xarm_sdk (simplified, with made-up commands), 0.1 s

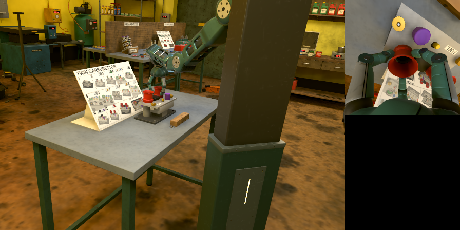R 627 100 123, 1 0 -100, -67 74 -1, 45, tips 0 -29 152, 28 16 151, -27 15 152. Base. Camera -820 511 545, 89 -31 -35, -30 -95 7
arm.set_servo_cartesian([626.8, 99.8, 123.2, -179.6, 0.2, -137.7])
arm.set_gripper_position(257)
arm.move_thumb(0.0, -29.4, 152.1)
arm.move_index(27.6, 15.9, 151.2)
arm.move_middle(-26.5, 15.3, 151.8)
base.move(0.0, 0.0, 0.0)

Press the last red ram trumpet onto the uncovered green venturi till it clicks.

arm.set_servo_cartesian([625.6, 99.8, 108.2, -179.9, -0.2, -137.7])
arm.set_gripper_position(172)
arm.move_thumb(0.0, -17.0, 148.0)
arm.move_index(12.0, 7.1, 145.2)
arm.move_middle(-11.4, 6.4, 145.9)
